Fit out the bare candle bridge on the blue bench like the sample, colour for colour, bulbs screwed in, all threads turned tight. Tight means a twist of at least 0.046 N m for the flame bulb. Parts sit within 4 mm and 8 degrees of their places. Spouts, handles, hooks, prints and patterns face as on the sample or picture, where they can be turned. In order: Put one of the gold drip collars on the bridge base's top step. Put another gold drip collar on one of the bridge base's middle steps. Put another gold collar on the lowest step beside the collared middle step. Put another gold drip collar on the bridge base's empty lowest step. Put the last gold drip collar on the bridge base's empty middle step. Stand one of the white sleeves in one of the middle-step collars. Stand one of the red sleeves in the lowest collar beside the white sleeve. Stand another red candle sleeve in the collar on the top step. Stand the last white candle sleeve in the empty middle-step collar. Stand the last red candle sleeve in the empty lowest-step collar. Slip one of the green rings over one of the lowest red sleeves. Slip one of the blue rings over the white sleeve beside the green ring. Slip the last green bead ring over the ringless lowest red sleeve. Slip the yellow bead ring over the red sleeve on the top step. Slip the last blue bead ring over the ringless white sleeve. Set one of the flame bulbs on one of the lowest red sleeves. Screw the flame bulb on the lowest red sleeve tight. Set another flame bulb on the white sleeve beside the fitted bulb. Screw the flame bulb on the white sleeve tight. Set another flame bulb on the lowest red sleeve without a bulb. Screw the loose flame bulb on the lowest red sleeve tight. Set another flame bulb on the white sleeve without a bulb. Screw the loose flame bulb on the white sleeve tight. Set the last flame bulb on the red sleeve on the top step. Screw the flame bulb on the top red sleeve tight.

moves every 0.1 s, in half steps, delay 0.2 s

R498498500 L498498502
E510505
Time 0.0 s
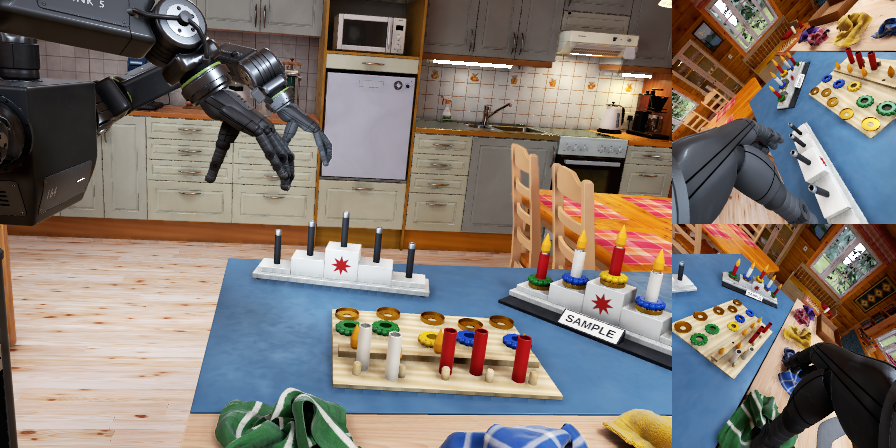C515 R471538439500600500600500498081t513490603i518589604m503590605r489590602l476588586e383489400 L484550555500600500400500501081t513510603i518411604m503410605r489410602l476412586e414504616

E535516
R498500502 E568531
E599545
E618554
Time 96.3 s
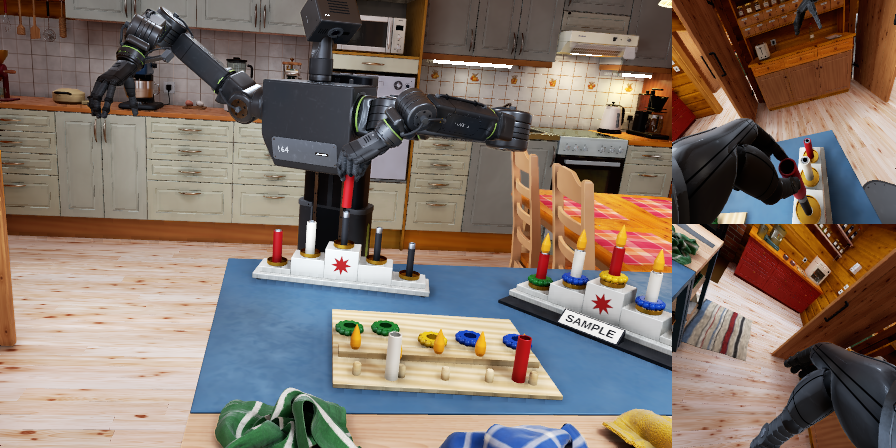C515 R378535586500600500457500410081t513490603i518589604m503590605r489590602l476588586e379486683 L510559561485591538593500537008t512475604i513447605m505462553r492465548l482465543e601531590

L501512503
L501510503
L501512503
L501514503
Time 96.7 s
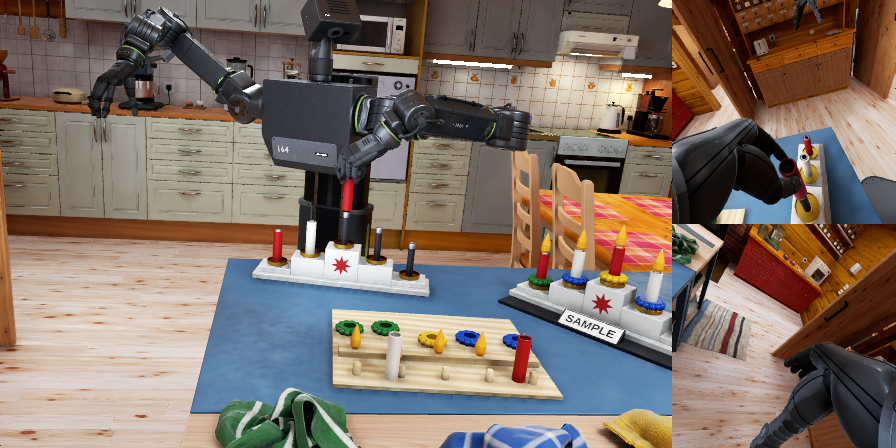C515 R378535586500600500457500410081t513490603i518589604m503590605r489590602l476588586e379486683 L510561560487591538593498537008t513476604i513447605m505462553r492464547l482465543e601531589

L501520503
L501530503
L501540503
L501546503
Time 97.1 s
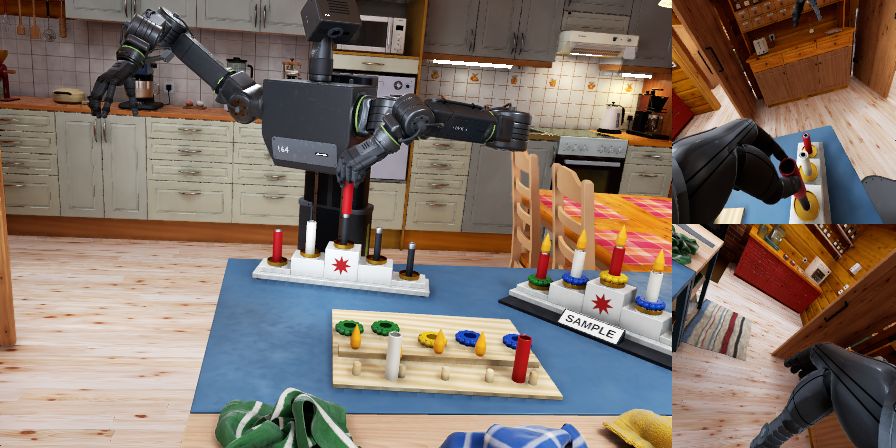C515 R378535586500600500457500410081t513490603i518589604m503590605r489590602l476588586e379486683 L510563561487591538593498537009t513476604i513447605m505462553r492464547l482465543e601531589

L501552503
L499552502
L501552503t499488497i501509498
L501548503
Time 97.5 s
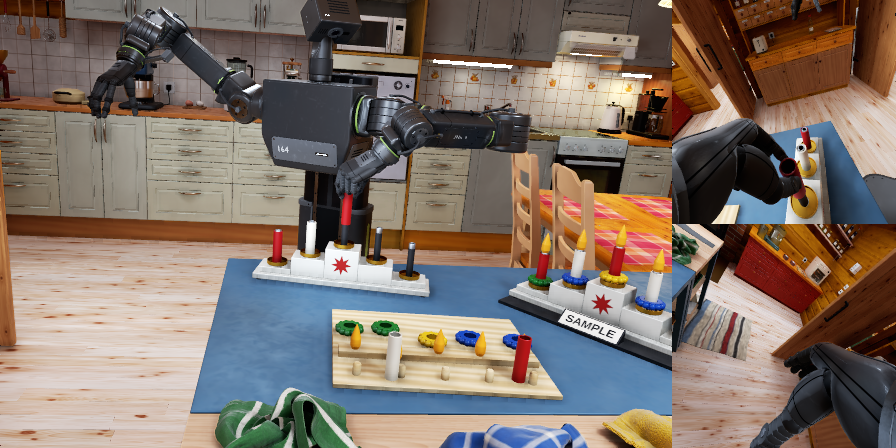C515 R378535586500600500457500410081t513490603i518589604m503590605r489590602l476588586e379486683 L510570561487591539593498537009t514476604i513447604m505462553r492464547l482465543e601532590

L501542503
L501532503t501490497i502512497
L501522503
hold
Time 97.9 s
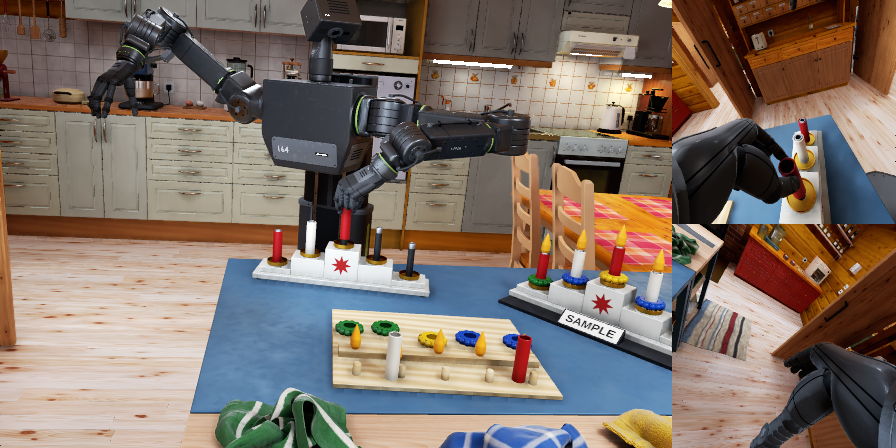C515 R378535586500600500457500410081t513490603i518589604m503590605r489590602l476588586e379486683 L510577561487591539593498537008t512474604i513446605m505462553r492464547l482465543e601533589

hold
hold
hold
L499498502t501492498i501508498
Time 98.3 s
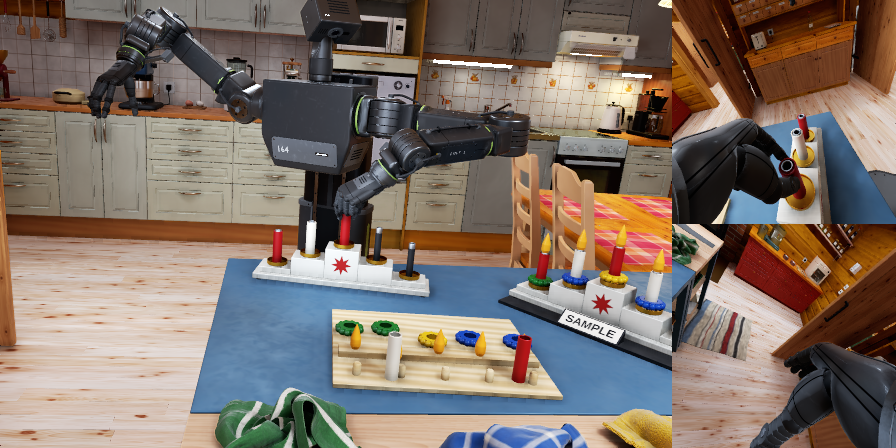C515 R378535586500600500457500410081t513490603i518589604m503590605r489590602l476588586e379486683 L510580561487591538593498537008t512475604i513447605m505462553r492464547l482465543e601533589

L500494500t500497499i500503499
L503490490500496500500t500501500i500499500
L506486476500492500500t500501500i500499500
L511490451502484501500t500502500i500498500
L514496424502476501500t500503500i500498500
L519504394502466501500t500507500i500493500m500502503r500501504l501502502
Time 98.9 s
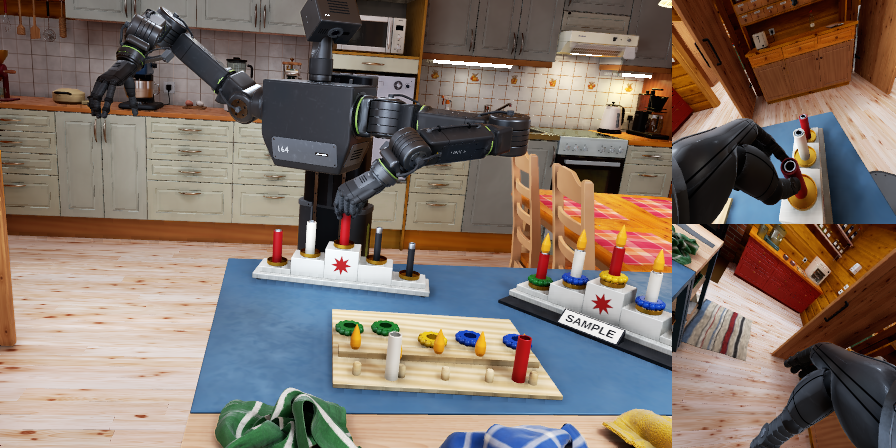C515 R378535586500600500457500410081t513490603i518589604m503590605r489590602l476588586e379486683 L510579558486591538592498539010t512476604i513445606m505462553r492464547l482465543e600533589

L524508376504456502500m500500505r500501503l500501502
L525512366503446504500m500500505r500502506l500502505
L528514361503436504500m500500505r500500503l500501503
L529516359502426505500m500500504r500500503
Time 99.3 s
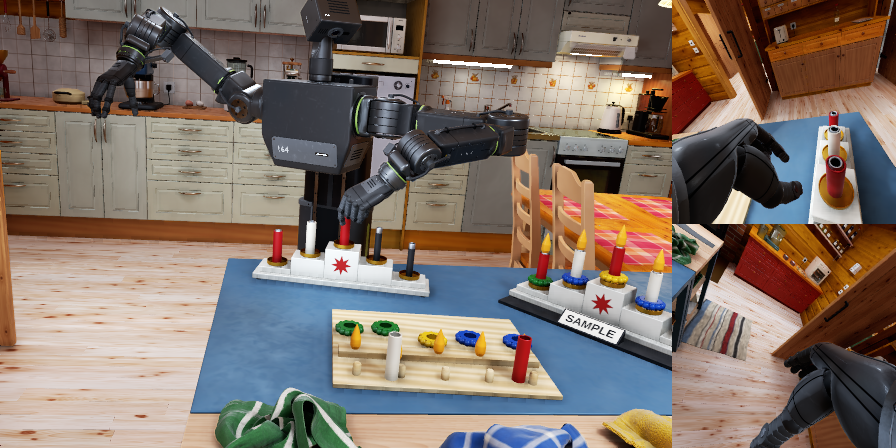C515 R378535586500600500457500410081t513490603i518589604m503590605r489590602l476588586e379486683 L513580542479590537584497555019t512482604i513439606m505463556r492465550l482466545e598533585

L529518359502418505500m500501504r500500502l500500501
Re500500496 L528518361501412507500l500500501e477492471
L528518361501408507500
L528516361498406508500t501500500m500500501r500501502l501500502
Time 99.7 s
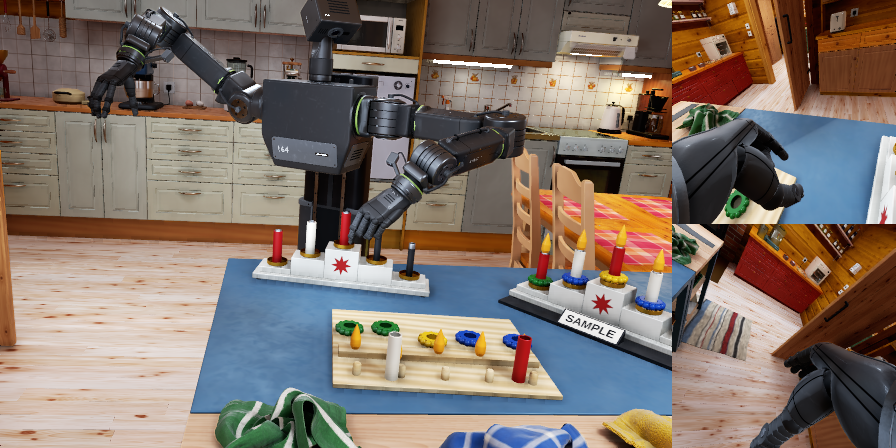C515 R378535586500600500457500410081t513490603i518589604m503590605r489590602l476588586e379486683 L517582520464589528557497582020t512483604i513438606m505463561r492465553l482467548e595533581

L527516362498408508500
L527516362496410507500
L525516363495416509500
L524518360494422506500
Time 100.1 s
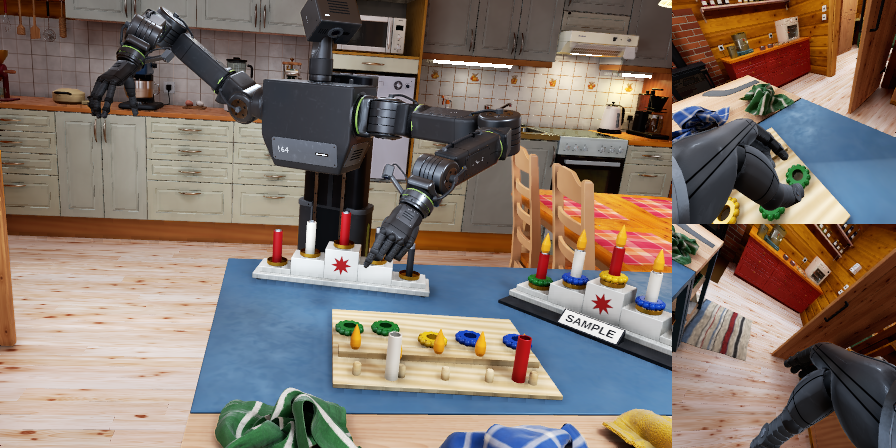C515 R378535586500600500457500410081t513490603i518589604m503590605r489590602l476588586e379486683 L520585500453587511517497598020t513483604i513438606m505464562r492466555l482467549e591531577

L523518362494430506500
L521518370495440504500
L520518381495450504500e399516438
L517516398496460503500
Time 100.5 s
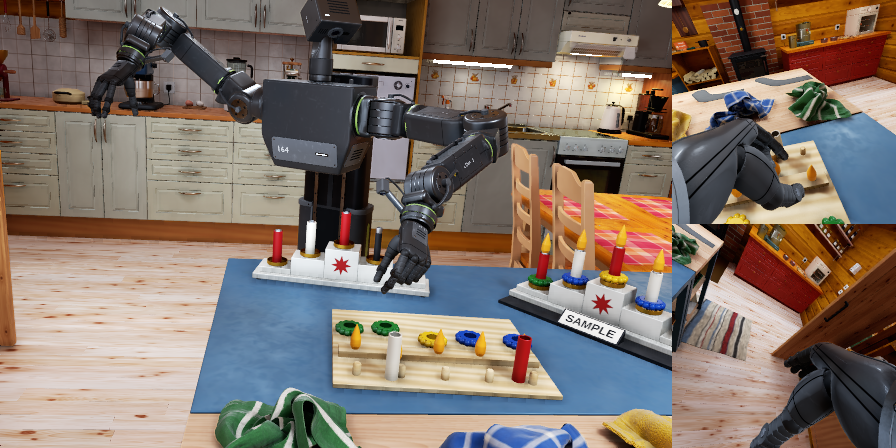C515 R378535586500600500457500410081t513490603i518589604m503590605r489590602l476588586e379486683 L524588478449586489475498597020t513483604i513438606m505464562r492466556l482467550e581532567

L512514415496468500500
L509512437496476500500
L506510455496484500500
L504508475497490501500
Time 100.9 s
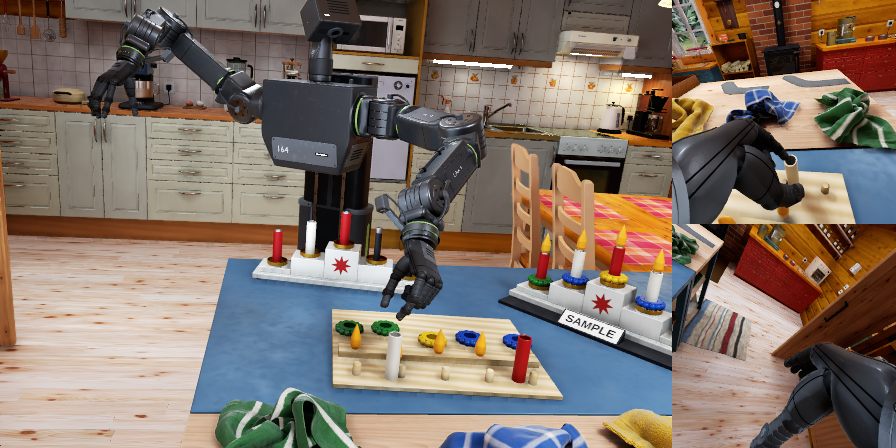C515 R378535586500600500457500410081t513490603i518589604m503590605r489590602l476588586e379486683 L527591460452584476454498589020t513483604i513438606m505464562r492466556l482467550e566534559

hold
hold
hold
L499498502
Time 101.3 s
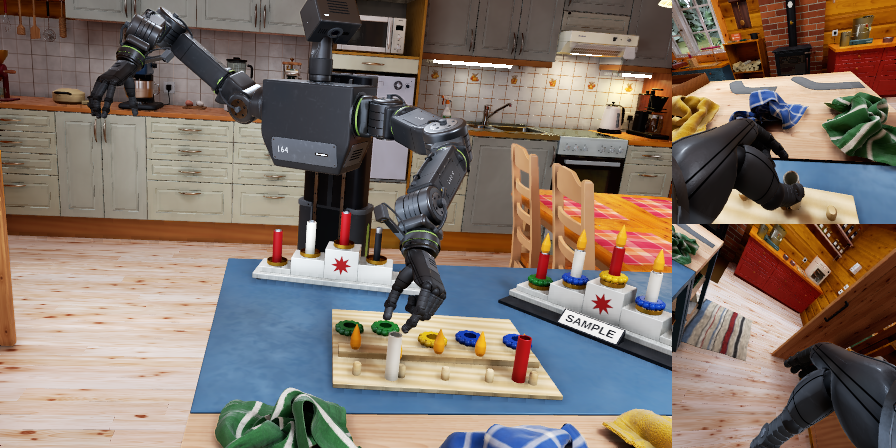C515 R378535586500600500457500410081t513490603i518589604m503590605r489590602l476588586e379486683 L528593454453584472448499585020t513483604i513438606m505464562r492466556l482467550e560537556

hold
hold
L498514504
L500532504498500499500
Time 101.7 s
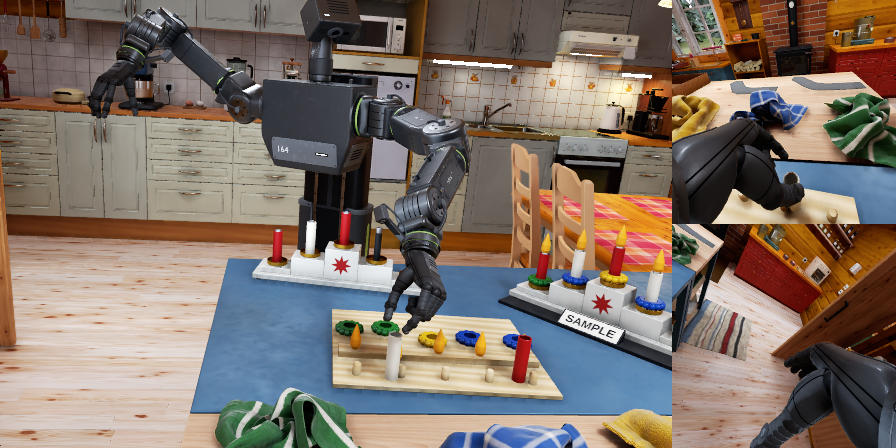C515 R378535586500600500457500410081t513490603i518589604m503590605r489590602l476588586e379486683 L528593454454584472447500585020t513483604i513438606m505464562r492466556l482467550e559537556

L500540504
L501538503
L501526503
hold
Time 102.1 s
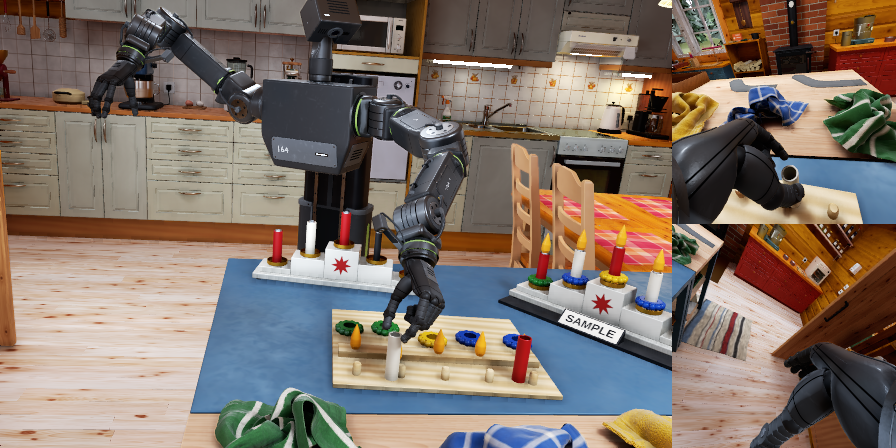C515 R378535586500600500457500410081t513490603i518589604m503590605r489590602l476588586e379486683 L528597454454584471447500585020t513483604i513438606m505464562r492466556l482467550e558539556

hold
hold
hold
hold
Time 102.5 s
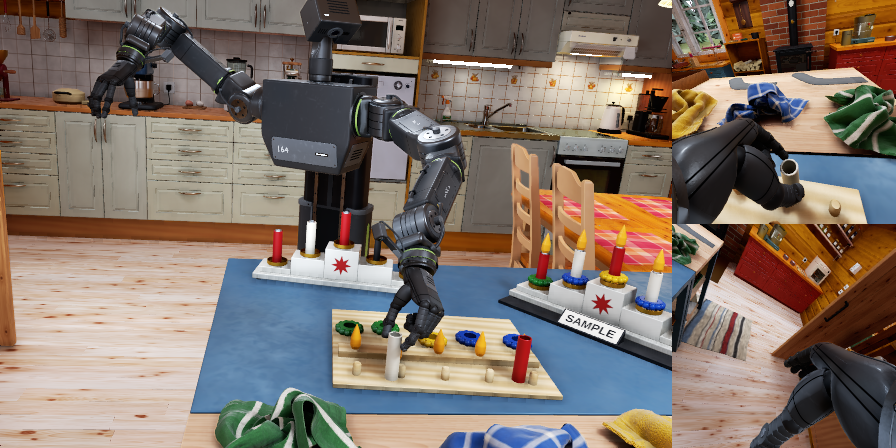C515 R378535586500600500457500410081t513490603i518589604m503590605r489590602l476588586e379486683 L528600454454584471447500585020t513483604i513438606m505464562r492466556l482467550e557541556

hold
hold
L500496504
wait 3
L498498504t500498500i500504500
Lt500492500i500509500
Lt500489500i500513500
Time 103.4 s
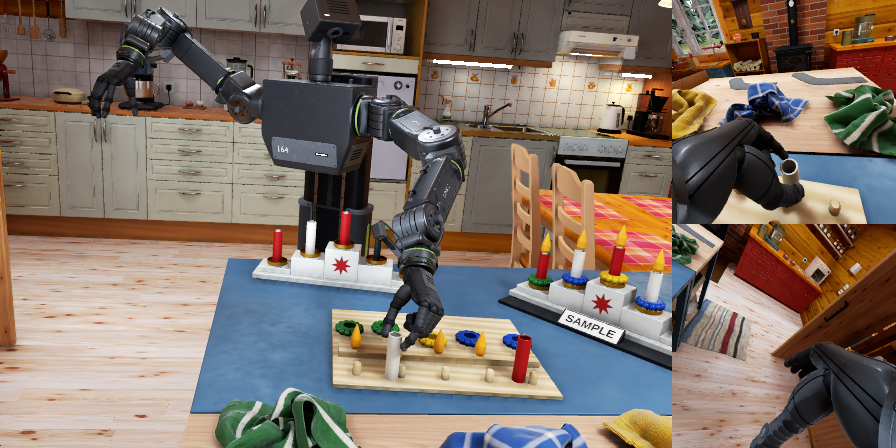C515 R378535586500600500457500410081t513490603i518589604m503590605r489590602l476588586e379486683 L528600454454584471447500585020t513483604i513438606m505464562r492466556l482467550e557541556

Lt500489500i500506499
Lt500497500i501506499
Lt500498499i501506498
Lt500495498i501511497m500500498r500500498l500500499
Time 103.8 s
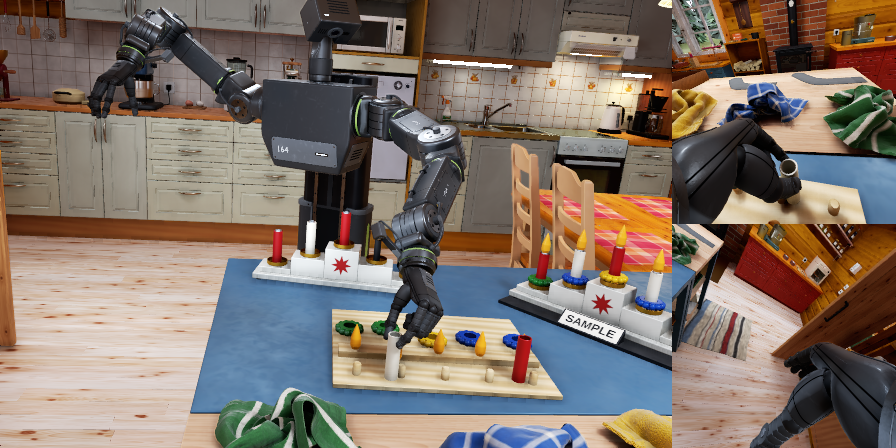C515 R378535586500600500457500410081t513490603i518589604m503590605r489590602l476588586e379486683 L527600454454584471447500585008t513476605i513446606m505464562r492466556l482467550e557541556

Lt501489496i502513496m500500497l500500498
L501496503r500500497
L501482503t501487496m500500497l501500498
L500464504500502500500m500500497r500500498l501500498
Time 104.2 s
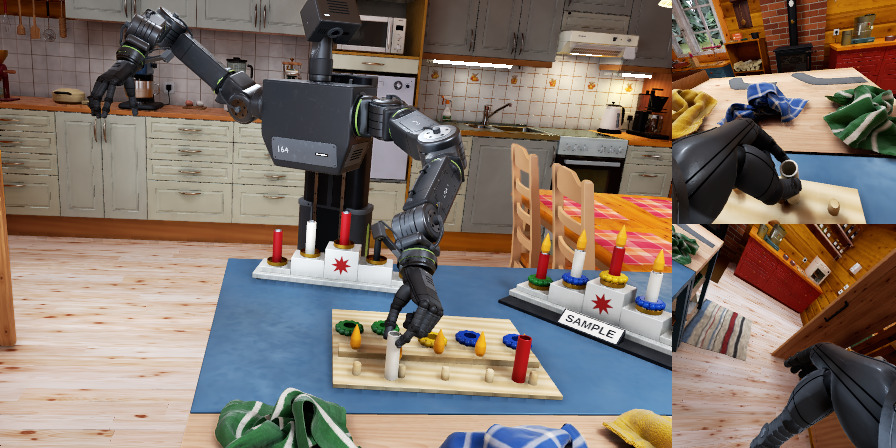C515 R378535586500600500457500410081t513490603i518589604m503590605r489590602l476588586e379486683 L527600454454584471447500585008t513477604i513449605m505463560r492466554l482467549e557541556

L502438505500508500500t501488497r500500498
L502416513500516500500e533460507
L503410540500528500500i501512496m500500497r500500498l500500498e567450523
L502412576500538500500
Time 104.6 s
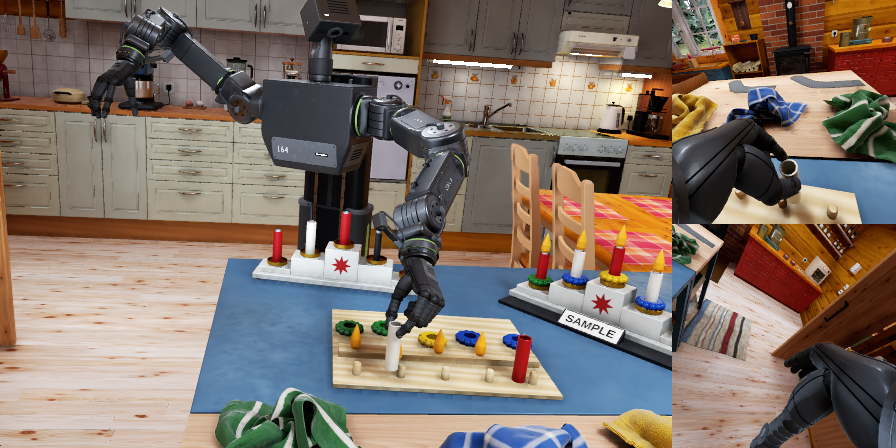C515 R378535586500600500457500410081t513490603i518589604m503590605r489590602l476588586e379486683 L527594454453584472449500586008t513476604i514448605m505463557r492467552l483467546e559539556

L502426608500548500500r500500498l500500498
L503438627500558500500m500500498r499500498
L502450638500568500500
L501458640502576501500
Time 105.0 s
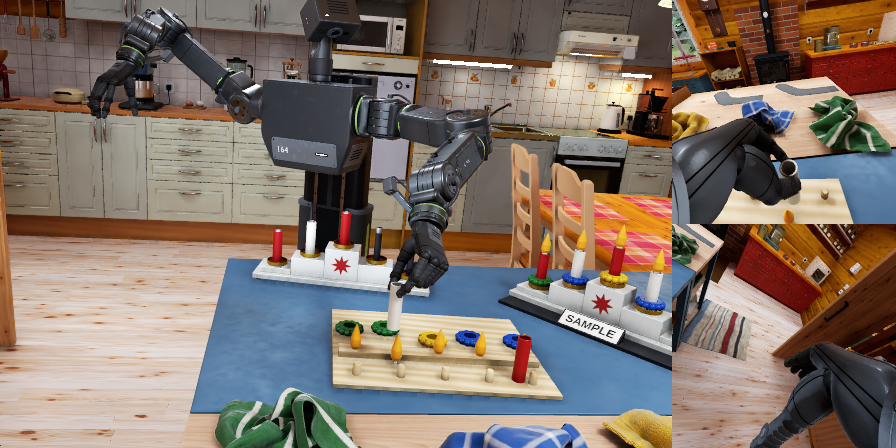C515 R378535586500600500457500410081t513490603i518589604m503590605r489590602l476588586e379486683 L528582465449584481467501594008t513476604i513449605m505463555r492467550l483467545e572532561

L500466641502584501500m500499499r500499499l500499499
L500468641501590503500
L499470640501596503500
L499470640501598503500
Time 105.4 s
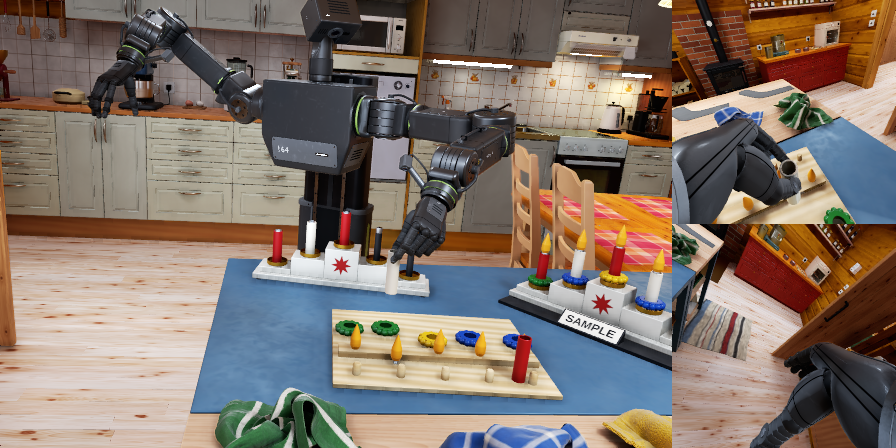C515 R378535586500600500457500410081t513490603i518589604m503590605r489590602l476588586e379486683 L528575489447585506511500599008t513476604i513449605m505462553r492466548l482466543e590532576

L496470641501598503500
L496472641501598503500
L497474644501594503500
L497474644501588503500
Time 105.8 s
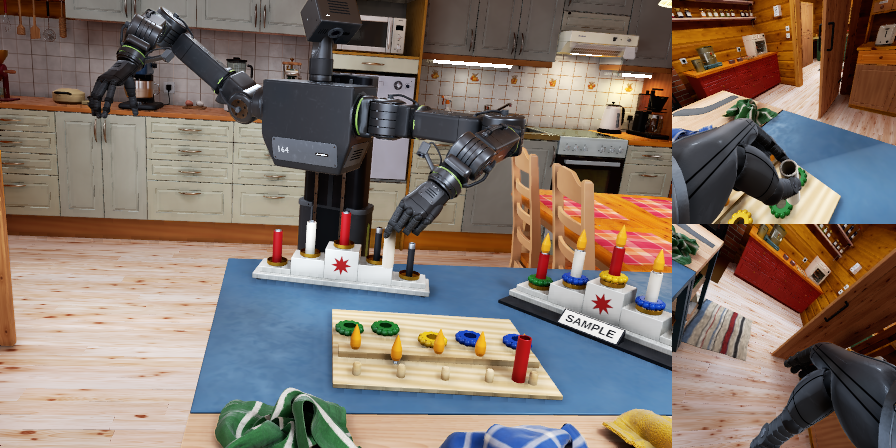C515 R378535586500600500457500410081t513490603i518589604m503590605r489590602l476588586e379486683 L528572509455585528552500585009t513476604i513449605m505462553r492466548l482466543e595532581

L498476645501580503500
L498478645502572501500
L498480638502560501500
L499484627503550499500
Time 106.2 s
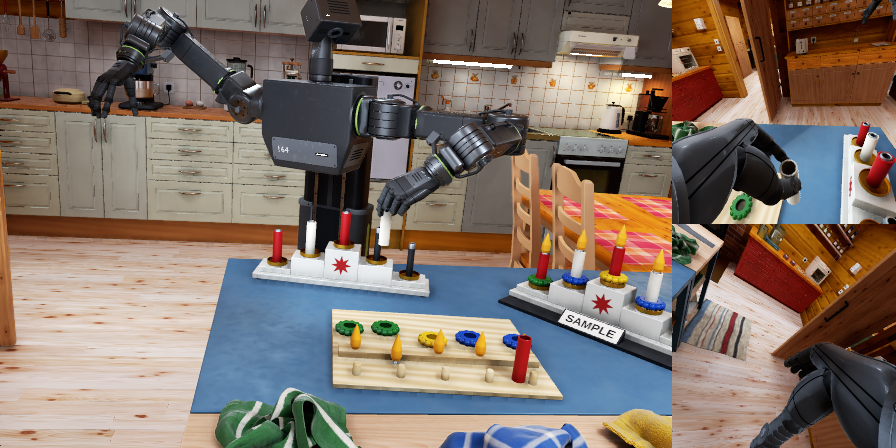C515 R378535586500600500457500410081t513490603i518589604m503590605r489590602l476588586e379486683 L528568531471584545585501553009t513476604i513449605m505462553r492466548l482466543e598532585

L500488609503540499500
L500492591503532499500
L500496571503524499500
L499500552502516501500
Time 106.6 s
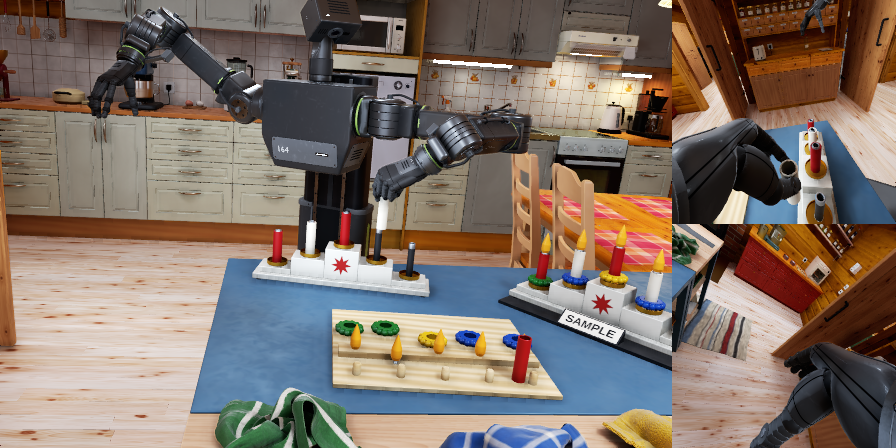C515 R378535586500600500457500410081t513490603i518589604m503590605r489590602l476588586e379486683 L528566552485584552596500528009t513476604i513449605m505462553r492466548l482466543e603532592

L499500531502510501500
hold
hold
hold
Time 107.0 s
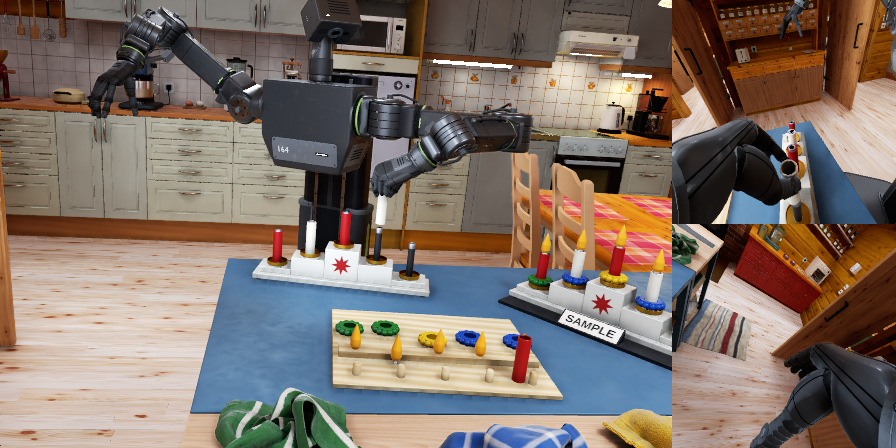C515 R378535586500600500457500410081t513490603i518589604m503590605r489590602l476588586e379486683 L528566558488584553598501521009t513476604i513449605m505462553r492466548l482466543e604532594

hold
L498504504501500498500
L496510503499500497500
L496512503
L499512502
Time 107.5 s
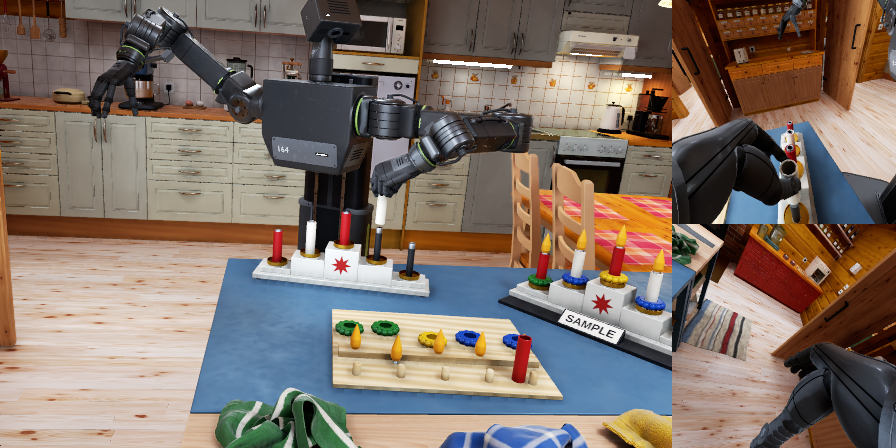C515 R378535586500600500457500410081t513490603i518589604m503590605r489590602l476588586e379486683 L528566558489584554598500520009t513476604i513449605m505462553r492466548l482466543e603532594

L501512503
L501512503
L501514503
L499520502
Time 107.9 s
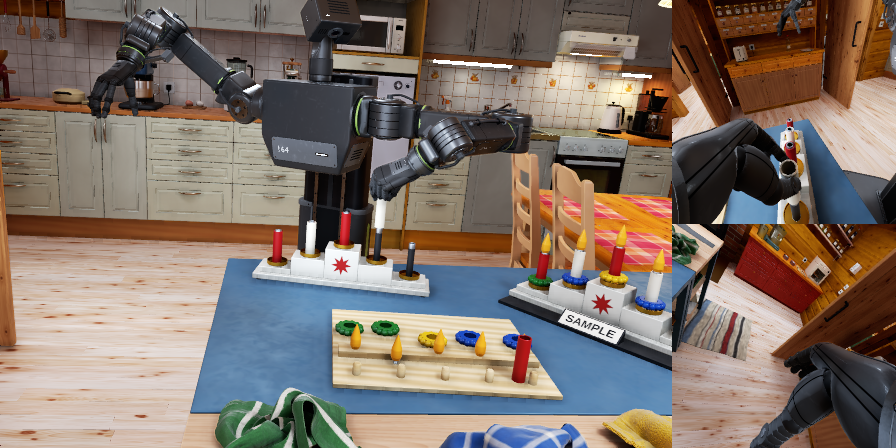C515 R378535586500600500457500410081t513490603i518589604m503590605r489590602l476588586e379486683 L528568558490584553598499520009t513476604i513449605m505462553r492466548l482466543e603532594

L499530502
L499538502
L501546503t502487497i502511497r500499499l500499500
L501550503
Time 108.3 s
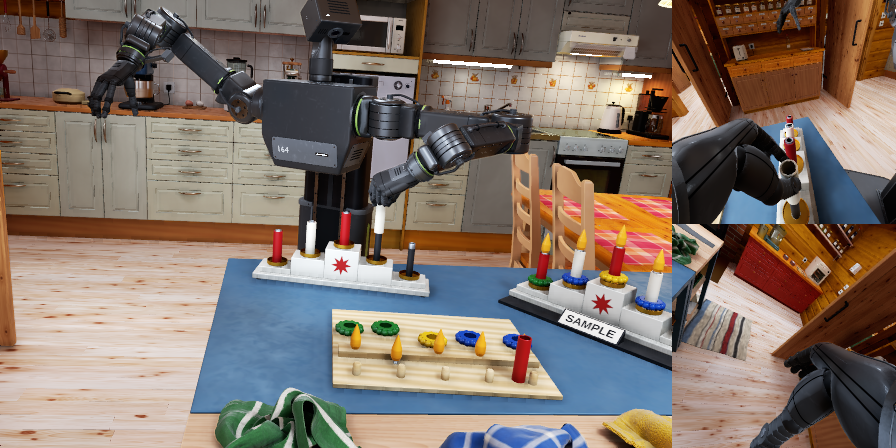C515 R378535586500600500457500410081t513490603i518589604m503590605r489590602l476588586e379486683 L528572558490584553598499520009t513476604i513449605m505462553r492466548l482466543e603532594

L501552503
L501550503
L501548503
L501542503
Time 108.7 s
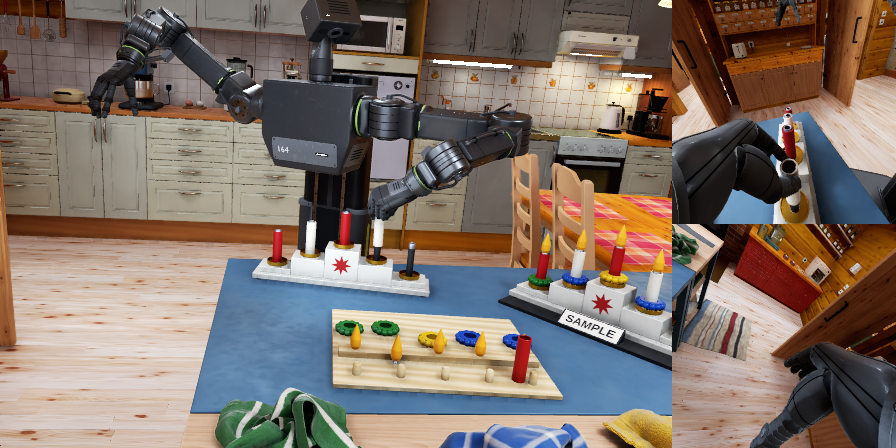C515 R378535586500600500457500410081t513490603i518589604m503590605r489590602l476588586e379486683 L528580558489584553598500520008t513475604i513447606m505462553r492465547l482465543e603533593

L499532502t501489497i501513496r499499499
L499522502
L499512502
hold
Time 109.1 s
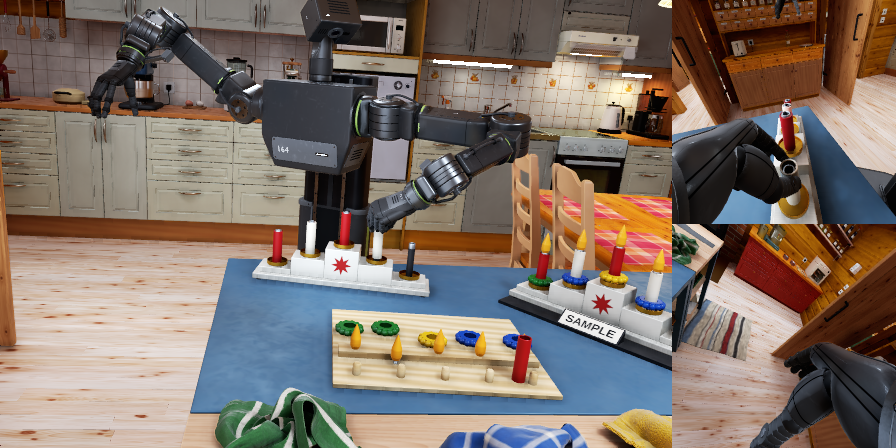C515 R378535586500600500457500410081t513490603i518589604m503590605r489590602l476588586e379486683 L528586558489584553598499520008t513475604i513448606m505462553r491465547l482465543e602534592

hold
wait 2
L501496503t501494498i501506498
L502494501t500499500i500500501
L506488494500496500500t500501500i500499500
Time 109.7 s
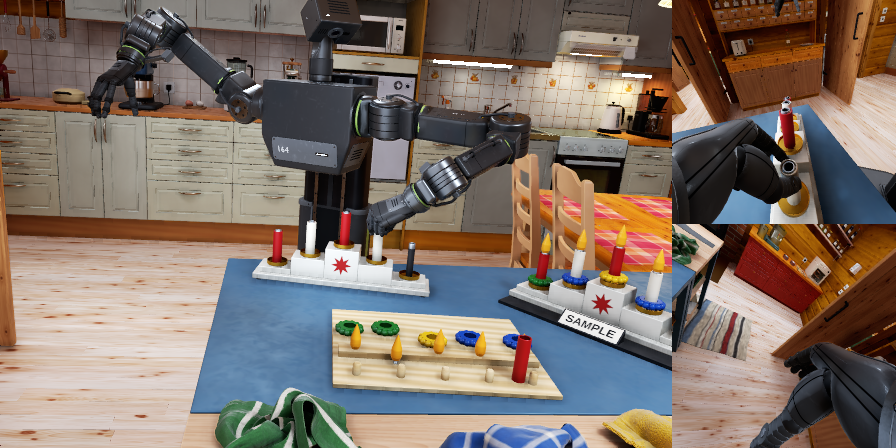C515 R378535586500600500457500410081t513490603i518589604m503590605r489590602l476588586e379486683 L528587558490584553598499520008t513476604i513448606m505462553r491464547l482465543e602534592

L511482481500490500500t500502500i500499500
L524480456500480500500t500502500i500499499
L538482430502470501500t500503500i500498499
L553486406502458501500t500508500i500491499m500501503r500500502l500500501
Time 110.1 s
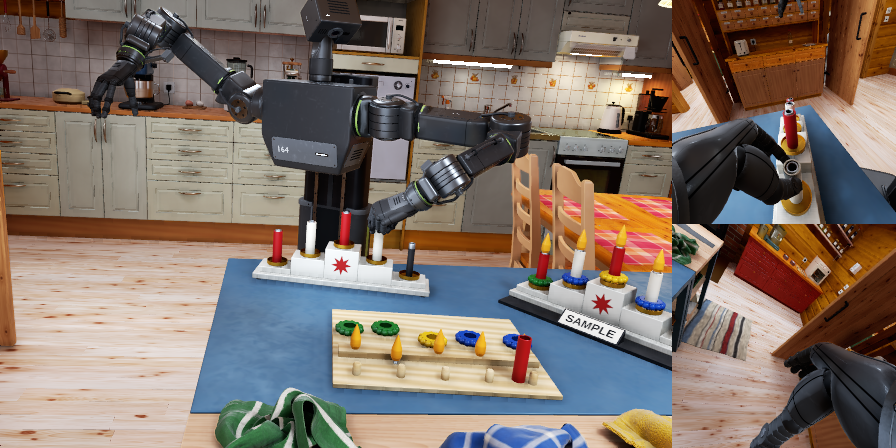C515 R378535586500600500457500410081t513490603i518589604m503590605r489590602l476588586e379486683 L529585555487584553597499525011t513478604i513446606m505462553r491464547l482465543e603534592

L563488389502448501500t500506500m500502504r500501503l501502503
L571488379502436501500t500503500i500494500m500502506r500502506l501502504
L573490376502426501500m500501506l500501502
L573490374502416501500m500499505l500500501
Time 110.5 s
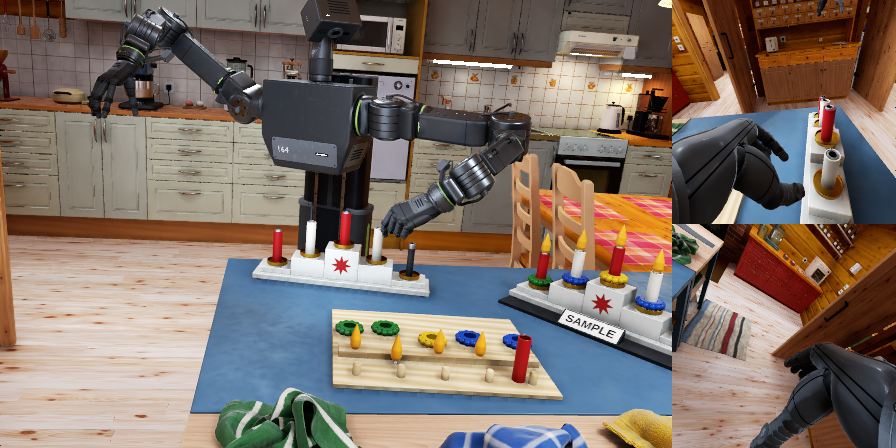C515 R378535586500600500457500410081t513490603i518589604m503590605r489590602l476588586e379486683 L536583541476583550590499544020t513484604i513438605m505464556r491465549l482466545e602533592

L573492378503408504500r500500502l500500501
L571492382503404504500m500499502
L569492387501400503500r500500502
L566492392500400504500l500500501
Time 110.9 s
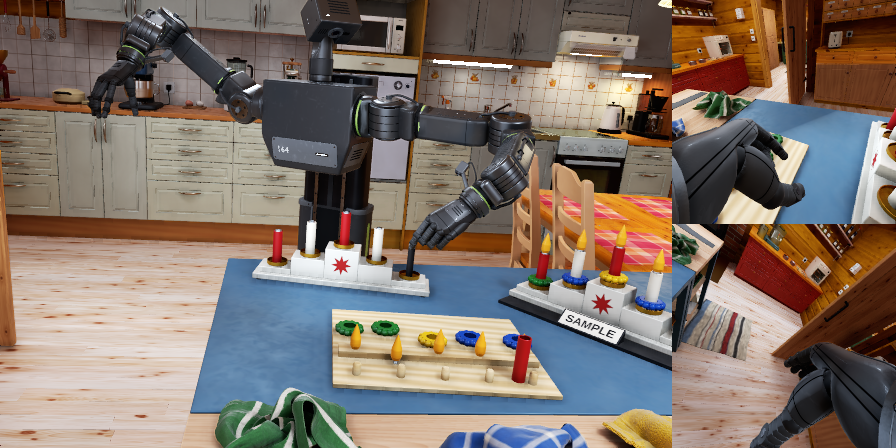C515 R378535586500600500457500410081t513490603i518589604m503590605r489590602l476588586e379486683 L548582519453582534557499582020t513483605i513437605m505463562r491466553l482467547e603533593

L562494395498400504500r500500502l500500501
L562496395498400504500l500500501
L561496392498400504500l501500501
L562498386495402504500l501500501
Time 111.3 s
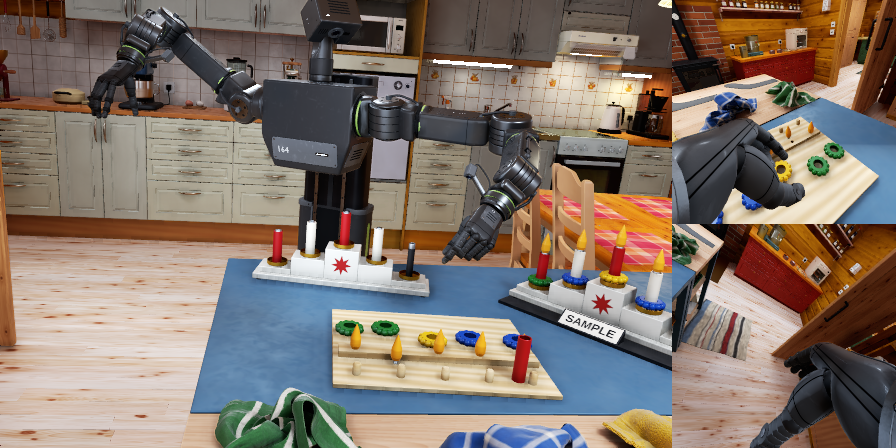C515 R378535586500600500457500410081t513490603i518589604m503590605r489590602l476588586e379486683 L556582503442581510515498599020t513483605i513437605m505463562r491466555l482467548e603533593

L561500380493404505500
L563504377494410503500l500500501
L561510376494418503500e443516421
L559520384495428502500
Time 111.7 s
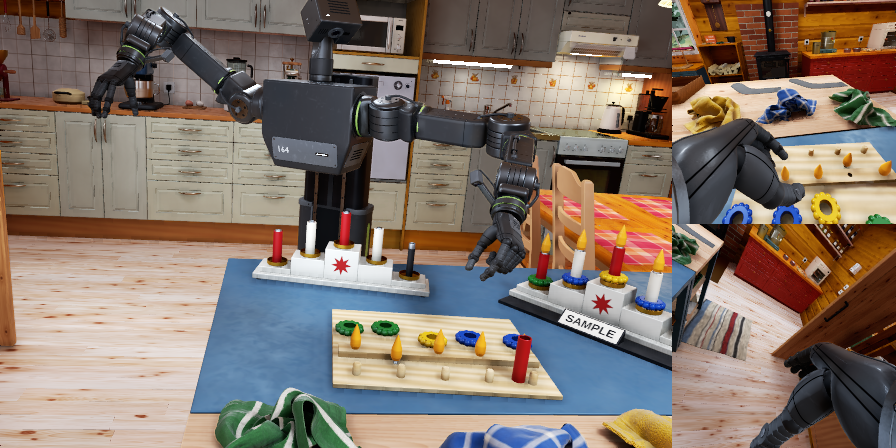C515 R378535586500600500457500410081t513490603i518589604m503590605r489590602l476588586e379486683 L566582485443580480464498593020t513483605i513437605m505463562r491466556l482467549e601534589

L553526395496440500500
L542534414496452500500
L533540436496462500500
L520540459496472498500
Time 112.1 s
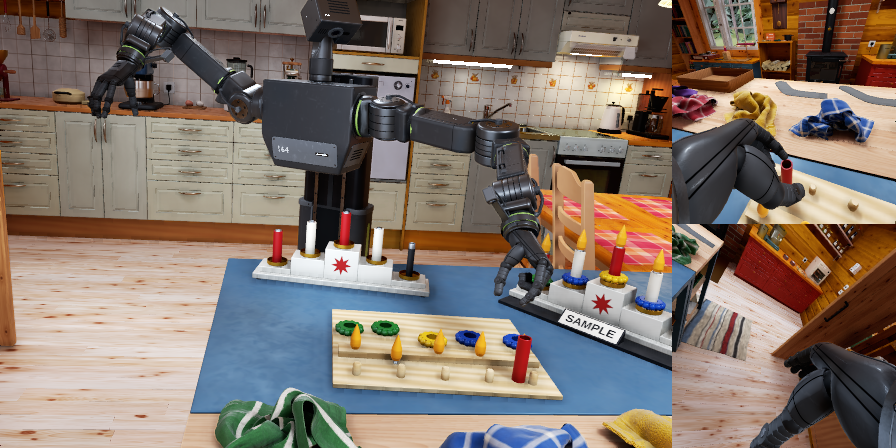C515 R378535586500600500457500410081t513490603i518589604m503590605r489590602l476588586e379486683 L576586466453578459433498574020t513483605i513437605m505463562r491466556l482467550e591537577

L512536477498480499500
L503524490
L501512498498494499500
hold
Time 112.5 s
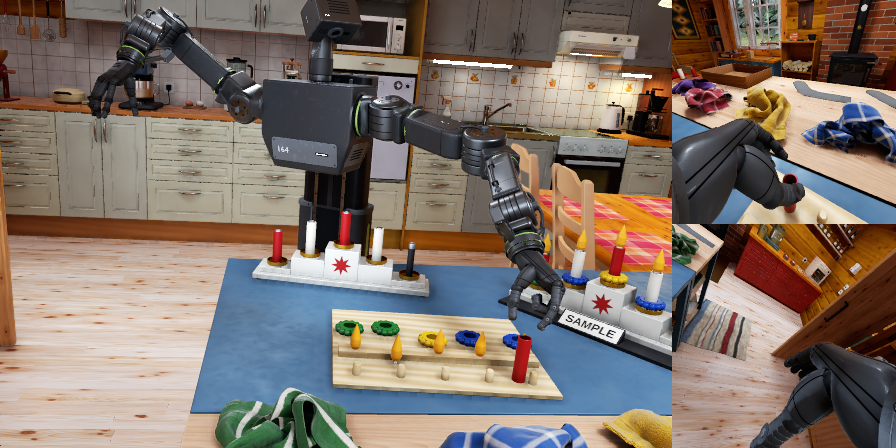C515 R378535586500600500457500410081t513490603i518589604m503590605r489590602l476588586e379486683 L579592459460578452423499563020t513483605i513437605m505463562r491466556l482467550e582541569

hold
L499498502
hold
hold
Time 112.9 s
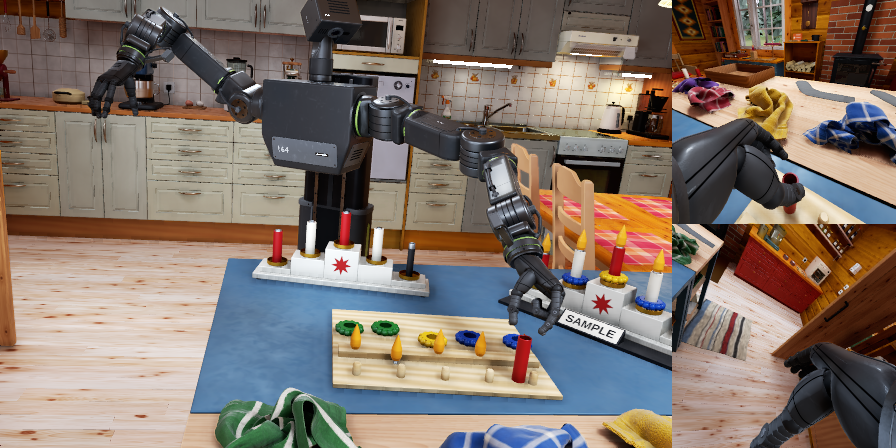C515 R378535586500600500457500410081t513490603i518589604m503590605r489590602l476588586e379486683 L579593458461578451422500562020t513483605i513437605m505463562r491466556l482467550e581542568

L498516504
L498532504
L498542504
L498540504
L499526502
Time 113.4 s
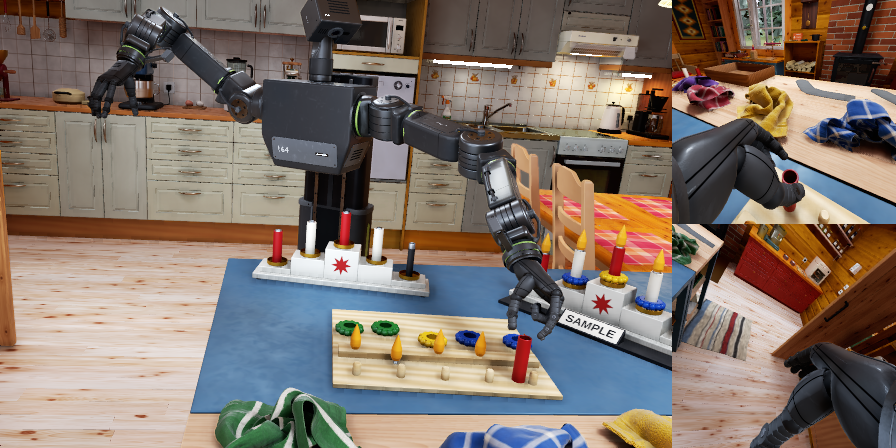C515 R378535586500600500457500410081t513490603i518589604m503590605r489590602l476588586e379486683 L579596458461578451422500562020t513483605i513437605m505463562r491466556l482467550e580543568

hold
hold
hold
L500498504
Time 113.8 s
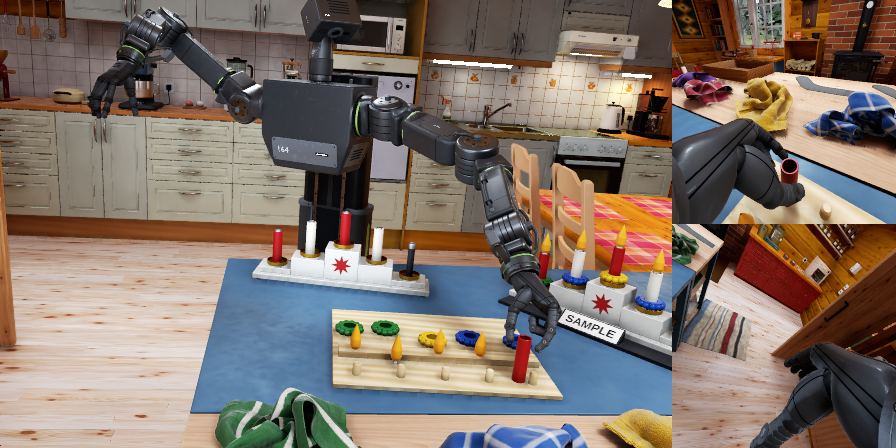C515 R378535586500600500457500410081t513490603i518589604m503590605r489590602l476588586e379486683 L579600458461578451422500562020t513483605i513437605m505463562r491466556l482467550e579545567

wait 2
Lt500497500i500503500
Lt499492500i500508500
Lt499488500i500512500
Lt499493500i500508500
Lt501495499i501506499m500500499r500500499
